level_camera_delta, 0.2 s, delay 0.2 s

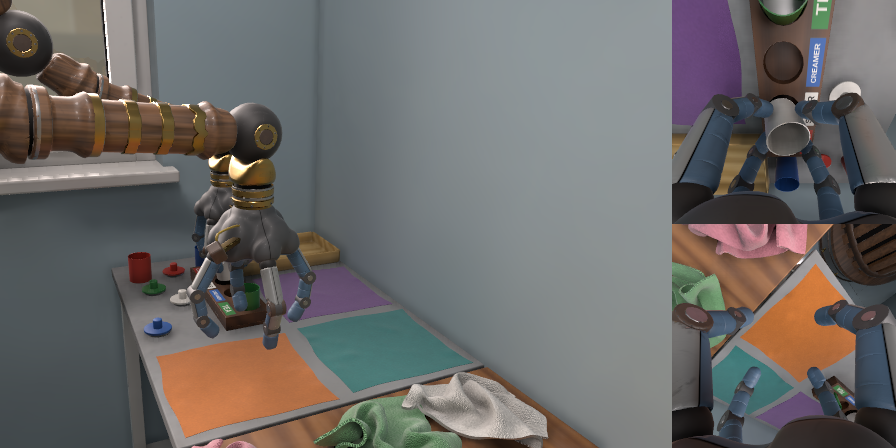R -111 402 800, 0 100 0, -46 0 89, 110, tips 0 -65 179, 65 0 178, 0 65 178, -64 0 179. L -237 482 1243, 0 100 0, -30 0 -95, 47, tips 0 33 178, 33 0 178, 0 -33 178, -34 0 178. Base. Camera 1341, 1 30 96, 100 -3 0

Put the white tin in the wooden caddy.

R499499500500500500501t500500500i500500500m500500500r500500500 L500499500500500500485t500492497i494501497m498509496r512501495
